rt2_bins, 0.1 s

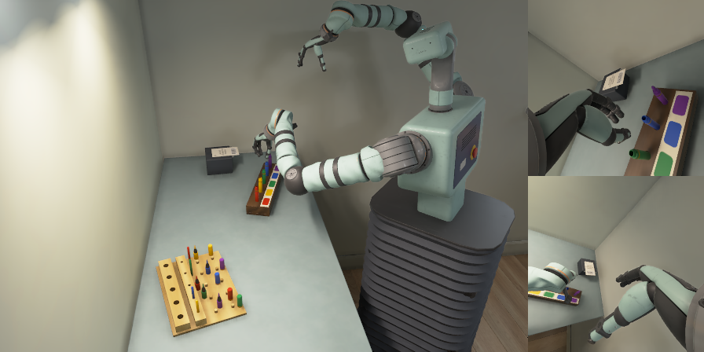R 490 20 496, 0 0 -100, 100 0 0, 81, tips 13 -10 103, 18 89 104, 3 90 105. L 633 120 147, 1 0 -100, -100 0 -1, 19, tips 13 -24 105, 20 -55 105, 6 -55 105. Base. Camera -313 1270 934, 55 -66 -51, -78 -63 -2

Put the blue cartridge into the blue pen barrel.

0 128 128 128 128 128 128 0 128 128 128 128 128 128 128 128 128 121 146 127 128 130 135 196 128 128 128 128 128 128 128 128 128 128 128 128
